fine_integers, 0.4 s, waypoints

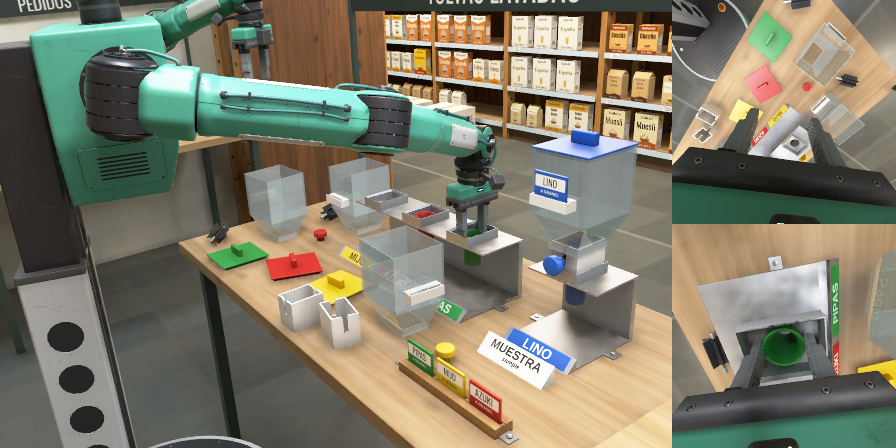R 743 -92 152, 0 0 -100, -96 -26 0, 47. L 384 358 486, 0 0 -100, 72 69 0, 60. Base. Camera 107 -1285 710, 25 90 -36, 95 -29 -8
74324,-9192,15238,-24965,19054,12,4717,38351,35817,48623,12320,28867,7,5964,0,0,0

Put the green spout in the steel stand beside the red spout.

74318,-9180,15141,-24845,19139,105,6217,38382,35773,48631,12321,28870,11,5964,10,-13,0
